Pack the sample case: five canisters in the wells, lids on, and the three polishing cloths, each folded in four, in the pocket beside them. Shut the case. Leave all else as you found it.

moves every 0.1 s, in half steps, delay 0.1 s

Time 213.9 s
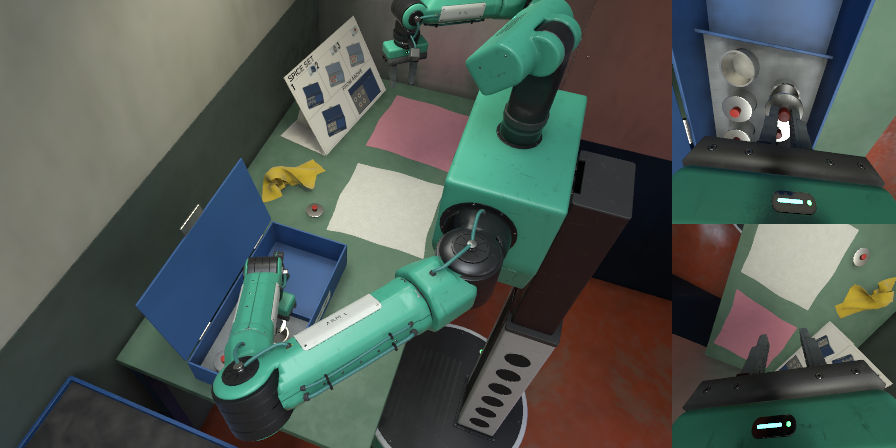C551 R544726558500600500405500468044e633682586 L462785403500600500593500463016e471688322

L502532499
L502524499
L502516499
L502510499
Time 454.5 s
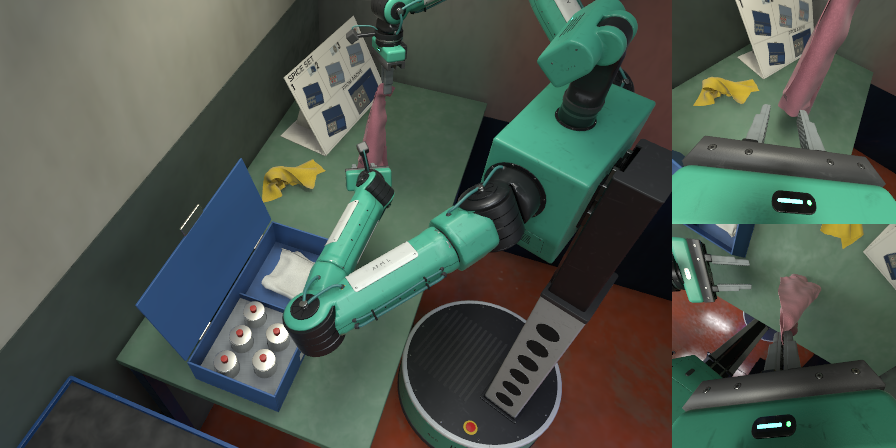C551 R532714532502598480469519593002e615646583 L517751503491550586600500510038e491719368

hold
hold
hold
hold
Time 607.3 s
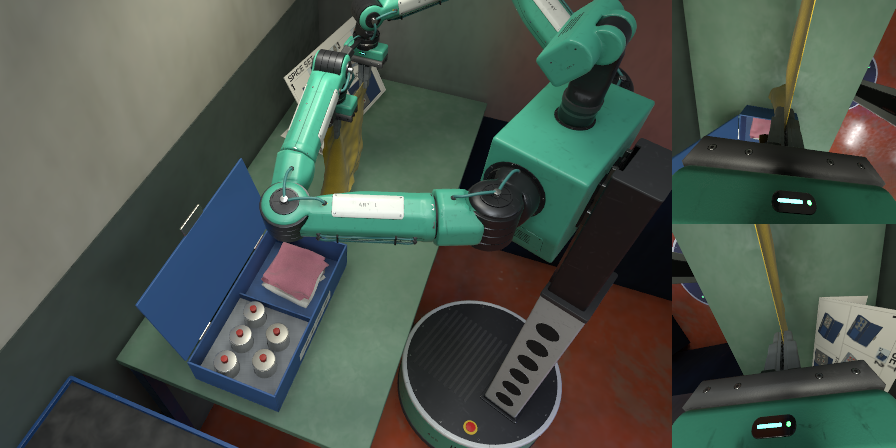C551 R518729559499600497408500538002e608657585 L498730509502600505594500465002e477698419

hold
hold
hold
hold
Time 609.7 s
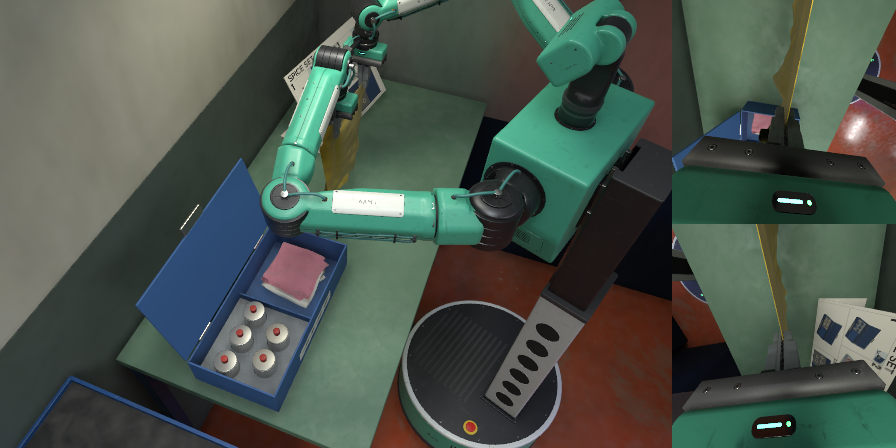C551 R518729559499600497407500537002e608658585 L498729509501600502593500464002e477697421

R491504511 L490512510
R484506516 L484516516
R480506517 L481520518
R480506517501500502500 L481524521
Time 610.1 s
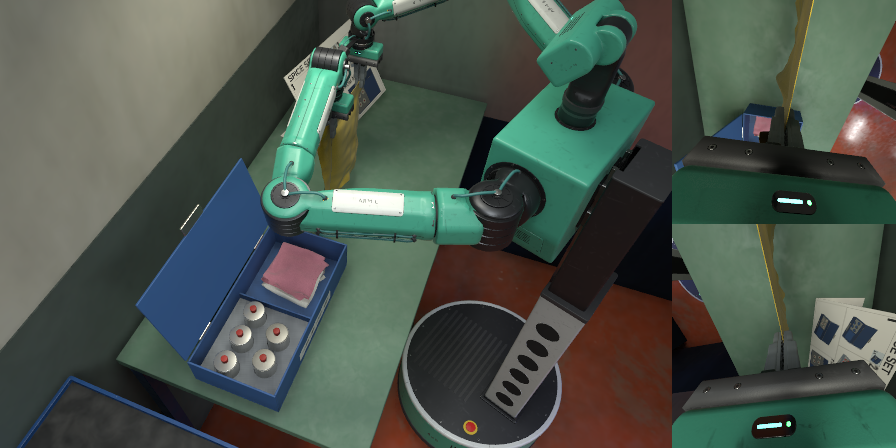C551 R514730561499600497407500537002e606660585 L495732512501600502593500464002e477698422

R480506517 L481524521
R480506517 L481522521
R479508515 L481522518
R479510512 L483522517
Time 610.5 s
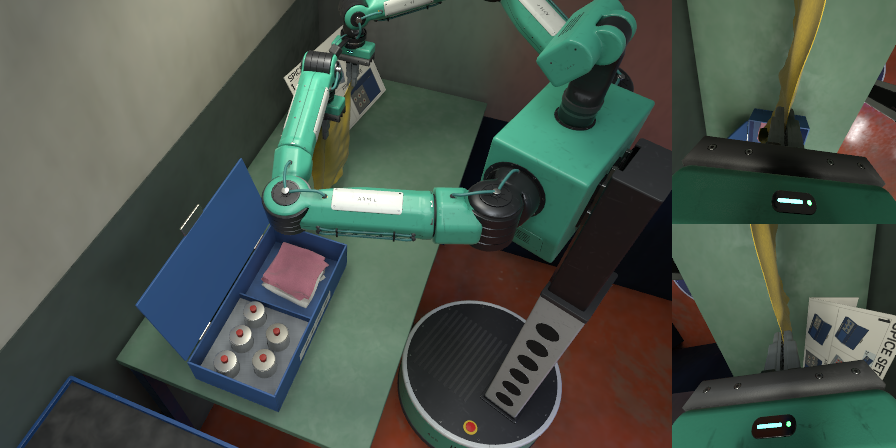C551 R509732565499600497407500537002e603662584 L490737517501600502593500464002e478701425

R481514511e472514485 L482520516
R481518508e472516485 L481520511
R481518508 L480520507
R481520508 L480520507
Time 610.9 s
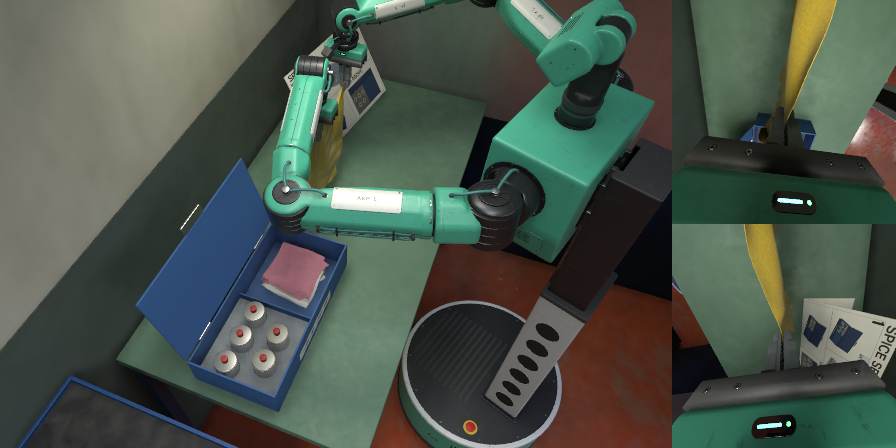C551 R504736567499600497407500537002e598665581 L485742520501600503593500464002e478703427

R483518507 L481518508
R486516508 L486518508
R489512505 L489512505
R495508503 L495506503
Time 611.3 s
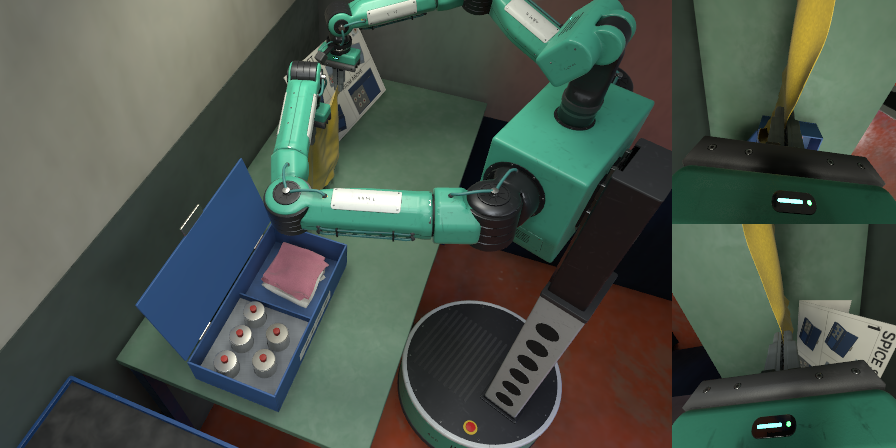C551 R500740569499600497407500537002e594669579 L481747521501600503593500464002e478705428

R500502500
R503498500 L503498500
hold
hold
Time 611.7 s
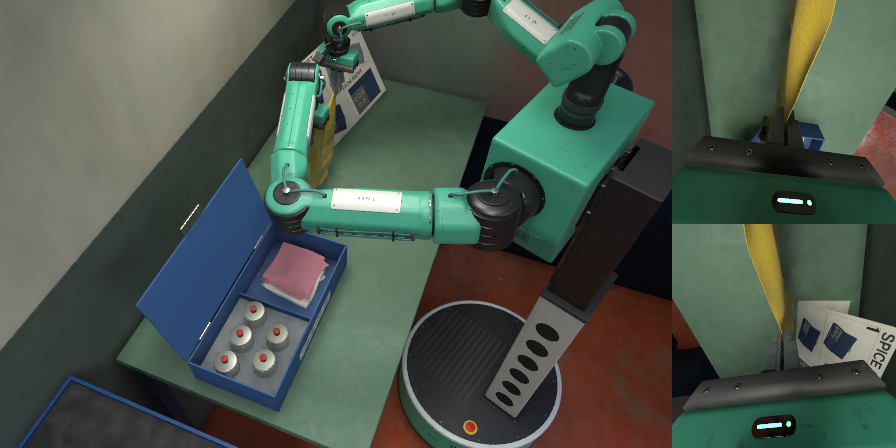C551 R499741569499600497407500537002e593670579 L480747522501600503593500464002e478705428

hold
hold
hold
L503496498
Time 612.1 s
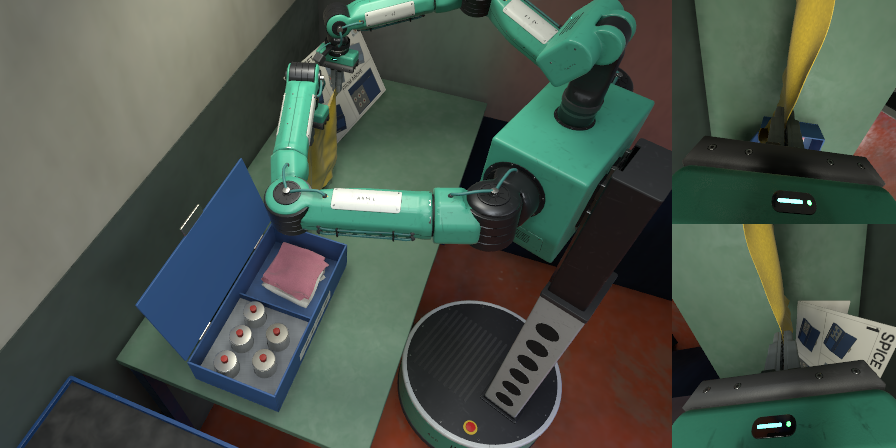C551 R499741570499600497407500537002e593670579 L480747522501600503593500464002e478705428

hold
L502498499
hold
hold
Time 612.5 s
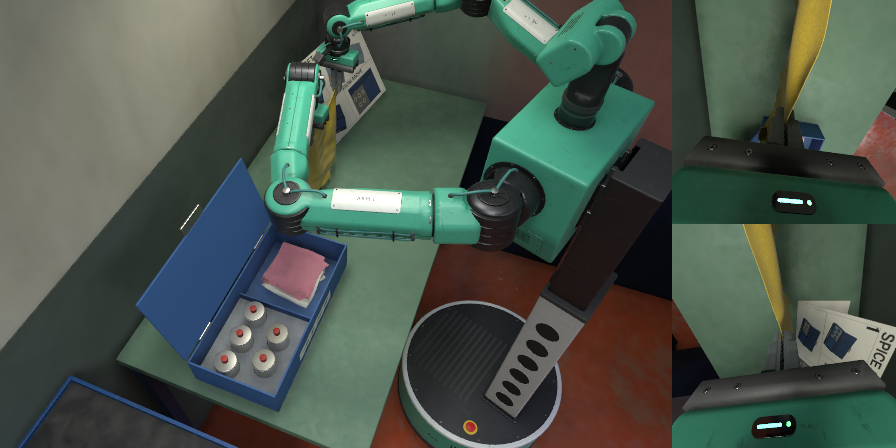C551 R499741569499600497407500537002e593670579 L480747522501600503593500464002e478705428

hold
hold
hold
hold
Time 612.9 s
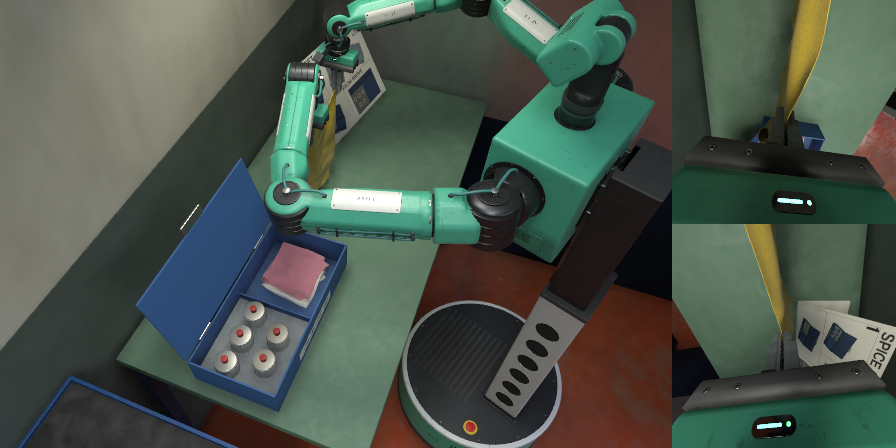C551 R499741570499600497407500537002e593670579 L480747522501600503593500464002e478705428

hold
hold
hold
R509504496 L510502497
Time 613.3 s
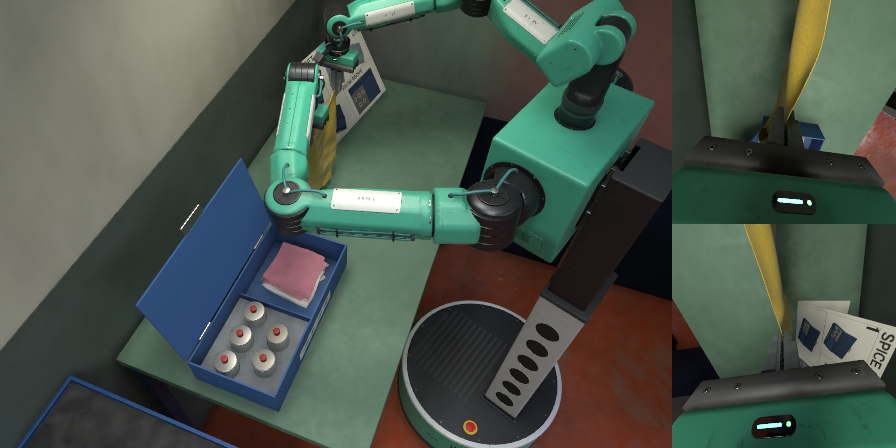C551 R499741570499600497407500537002e593670579 L480747522501600503593500464002e478705428

R517510493501500502500 L517508493501500502500
R526516491502500503500 L523516491502500503500
R532520490501500504500 L529520489502500503500e500506493
R534522488501500504500 L534522488501500504500
